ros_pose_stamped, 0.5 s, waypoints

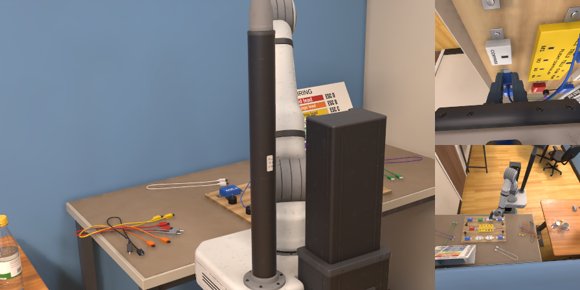R 377 -266 913, 3 -57 -82, 100 7 -1, 14. Base. Camera -1044 737 1576, 85 -43 -29, -46 -89 -3
pose: {position: {x: 0.3772, y: -0.2662, z: 0.9126}, orientation: {x: 0.651, y: 0.698, z: -0.205, w: 0.214}}
gripper: {position: 0.0137}
base: {forward: 0.0000, left: 0.0000, turn_left: 0.000}

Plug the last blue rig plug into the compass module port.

pose: {position: {x: 0.3764, y: -0.2665, z: 0.8939}, orientation: {x: 0.651, y: 0.700, z: -0.198, w: 0.214}}
gripper: {position: 0.0000}
